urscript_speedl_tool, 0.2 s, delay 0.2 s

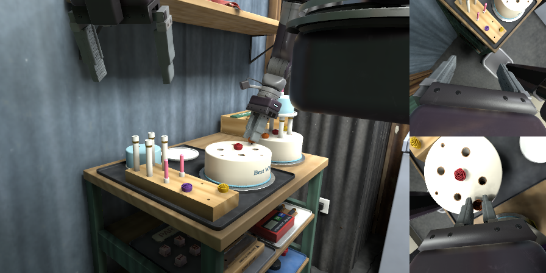R 147 209 826, -36 91 -20, -47 1 88, 23. L -104 11 410, 6 91 42, 99 0 -14, 94. Base. Camera 323, 0 25 97, 100 -2 0

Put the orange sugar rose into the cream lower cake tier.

speedl(in_tool([0.000, -0.002, 0.003, 0.00, 0.00, 0.00]), a=5) # right
rq_move(200) # right
speedl(in_tool([0.000, 0.000, 0.000, 0.00, 0.00, 0.00]), a=5) # left
rq_move(0) # left
set_base([0.000, 0.000, 0.00])
